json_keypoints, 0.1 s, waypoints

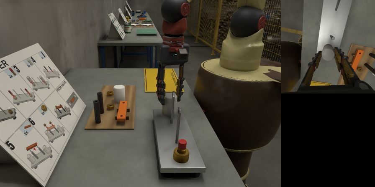R 417 114 108, -1 -1 -100, 100 -10 -1, 47. Camera 731 699 410, -30 -86 -41, -94 33 0
{"arm": {"points": [418.4, 115.0, 228.5, 384.2, 117.5, 108.7, 450.8, 110.9, 108.2]}}

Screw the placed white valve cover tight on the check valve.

{"arm": {"points": [419.9, 115.7, 229.4, 394.3, 131.2, 109.7, 441.2, 98.1, 109.1]}}
